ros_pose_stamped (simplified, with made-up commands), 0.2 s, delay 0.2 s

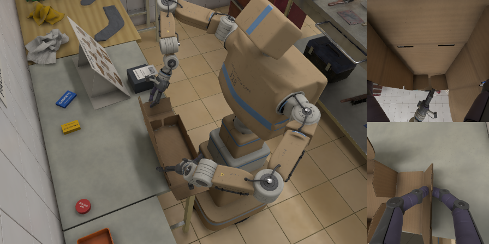R 427 -225 61, 51 22 -83, -6 -95 -29, 0, tips 0 -5 145, 0 9 146. L 429 112 53, -7 -68 -73, 100 -8 -2, 126, tips 0 97 130, 0 -96 133. Base. Camera 728 680 1189, -28 -53 -80, -91 42 5
right_pose: {position: {x: 0.4272, y: -0.2250, z: 0.0606}, orientation: {x: -0.954, y: 0.068, z: -0.259, w: 0.136}}
right_gripper: {position: 0.0000}
right_thumb: {thumb_x: 0.0000, thumb_y: -0.0050, thumb_z: 0.1450}
right_index: {index_x: 0.0000, index_y: 0.0087, index_z: 0.1458}
left_pose: {position: {x: 0.4290, y: 0.1121, z: 0.0526}, orientation: {x: 0.682, y: 0.634, z: -0.273, w: 0.242}}
left_gripper: {position: 0.1261}
left_thumb: {thumb_x: 0.0000, thumb_y: 0.0971, thumb_z: 0.1301}
left_index: {index_x: 0.0000, index_y: -0.0959, index_z: 0.1325}
base: {forward: 0.0000, left: 0.0000, turn_left: 0.000}

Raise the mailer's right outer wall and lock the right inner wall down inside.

right_pose: {position: {x: 0.4287, y: -0.2103, z: 0.0690}, orientation: {x: -0.963, y: 0.051, z: -0.257, w: 0.056}}
right_thumb: {thumb_x: 0.0000, thumb_y: 0.0098, thumb_z: 0.1368}
right_index: {index_x: 0.0000, index_y: -0.0161, index_z: 0.1326}
left_pose: {position: {x: 0.4290, y: 0.1125, z: 0.0515}, orientation: {x: 0.681, y: 0.634, z: -0.274, w: 0.242}}
left_thumb: {thumb_x: 0.0000, thumb_y: 0.0950, thumb_z: 0.1314}
left_index: {index_x: 0.0000, index_y: -0.0948, index_z: 0.1339}
base: {forward: 0.0001, left: 0.0001, turn_left: 0.000}
